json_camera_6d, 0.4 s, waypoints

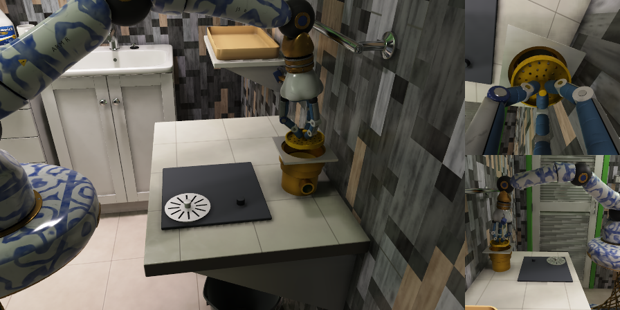R 168 -53 843, 17 86 48, 98 -12 -13, 7, tips 0 -12 146, 11 6 146, -8 5 146. Base. Camera 528, 1 -86 -50
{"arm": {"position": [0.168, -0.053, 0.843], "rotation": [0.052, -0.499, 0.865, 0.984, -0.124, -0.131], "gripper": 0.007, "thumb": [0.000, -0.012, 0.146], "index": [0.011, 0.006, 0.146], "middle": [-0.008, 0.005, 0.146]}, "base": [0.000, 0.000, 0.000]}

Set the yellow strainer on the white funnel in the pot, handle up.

{"arm": {"position": [0.167, -0.046, 0.848], "rotation": [0.052, -0.504, 0.862, 0.985, -0.115, -0.126], "gripper": 0.000, "thumb": [0.000, -0.003, 0.141], "index": [-0.002, 0.000, 0.138], "middle": [0.005, -0.002, 0.138]}, "base": [0.000, 0.000, 0.000]}
